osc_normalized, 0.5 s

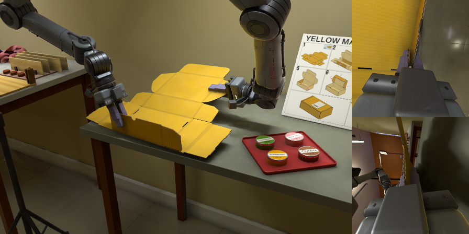R 441 -102 104, 2 100 -9, 30 -9 -95, 6. L 152 67 44, 2 -41 -91, -100 -1 -2, 15. Base. Camera -546 -776 532, 69 60 -41, 64 -77 -5

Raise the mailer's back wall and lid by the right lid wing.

[-0.055, -0.011, 0.036, 0.039, -0.300, 0.012, 1.00, 0.000, 0.000, 0.000, 0.000, 0.000, 0.000, 0.79, 0.000, 0.000, 0.000]
